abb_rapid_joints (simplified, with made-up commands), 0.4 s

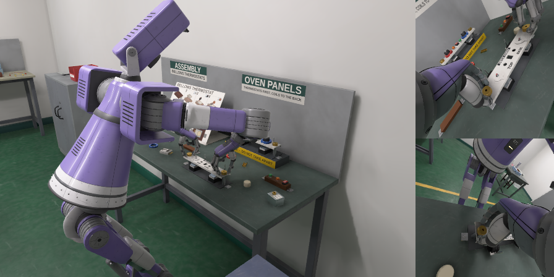R joints 105 39 -104 90 121 -80 -109, 405 -133 872, 0 1 -100, -87 49 1, 31, tips 15 24 124, 24 70 125, 6 70 126, -10 40 66. L joints 100 57 -107 131 31 -53 64, 403 112 869, -1 0 -100, -86 51 1, 32, tips 15 -23 124, 24 -70 125, 7 -70 125, -10 -41 66. Torso joints 447. Base. Camera -408 -996 1493, 60 71 -37, 77 -64 0
T_ROB_R: MoveAbsJ [105.3,39.4,-103.7,89.5,120.5,-79.6,-108.7], v10, fine, tool0;
T_ROB_R: g_MoveTo 30.9;
T_ROB_R: Set_thumb [15.0,23.8,124.0];
T_ROB_R: Set_index [23.8,69.7,125.0];
T_ROB_R: Set_middle [6.2,69.8,125.5];
T_ROB_R: Set_ring [-10.3,40.3,66.2];
T_ROB_L: MoveAbsJ [100.3,57.5,-107.4,131.4,30.5,-52.6,63.7], v10, fine, tool0;
T_ROB_L: g_MoveTo 31.6;
T_ROB_L: Set_thumb [15.0,-23.2,124.4];
T_ROB_L: Set_index [24.0,-69.9,125.1];
T_ROB_L: Set_middle [6.5,-69.7,125.4];
T_ROB_L: Set_ring [-9.8,-40.6,65.7];
Set_torso [446.5];
Set_base [0.0,0.0,0.0];

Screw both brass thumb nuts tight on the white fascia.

T_ROB_R: MoveAbsJ [109.5,26.8,-109.7,87.5,111.4,-95.9,-139.0], v150, fine, tool0;
T_ROB_R: Set_thumb [14.2,24.3,124.0];
T_ROB_R: Set_middle [6.1,69.7,125.5];
T_ROB_R: Set_ring [-10.3,40.3,66.3];
T_ROB_L: MoveAbsJ [90.1,42.1,-97.4,132.2,25.9,-98.1,109.1], v200, fine, tool0;
T_ROB_L: Set_thumb [15.0,-23.4,123.9];
T_ROB_L: Set_index [24.0,-69.1,125.4];
T_ROB_L: Set_middle [6.5,-69.8,125.5];
T_ROB_L: Set_ring [-9.8,-40.6,65.8];
Set_torso [445.5];
Set_base [0.0,0.1,0.0];
